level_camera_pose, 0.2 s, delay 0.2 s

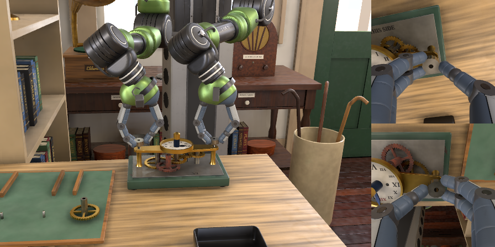R -102 339 884, 1 100 0, -98 1 -20, 16, tips 0 -15 145, 12 19 147, -12 19 145. L 80 338 904, 0 100 -1, 99 0 -16, 16, tips 0 16 145, 12 -17 146, -12 -17 147. Base. Camera 441, 1 32 95, 100 -2 0
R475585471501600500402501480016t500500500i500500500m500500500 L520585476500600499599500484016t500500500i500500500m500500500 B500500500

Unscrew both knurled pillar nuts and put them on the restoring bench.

R475581470500600499401500487002t500506498i500492498m500496499 L522579476500600499599500483002t500496499i500504499m500506498
